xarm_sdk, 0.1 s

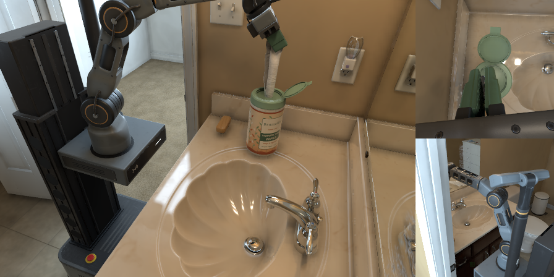R 598 142 1234, 58 14 -80, 24 -97 0, 6. Camera 692 -672 1493, -28 75 -59, 94 35 0
arm.set_servo_cartesian([597.6, 141.7, 1234.3, 179.8, -36.8, 13.9])
arm.set_gripper_position(50)

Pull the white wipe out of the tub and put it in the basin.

arm.set_servo_cartesian([597.9, 140.9, 1268.2, 179.8, -36.9, 13.9])
arm.set_gripper_position(0)
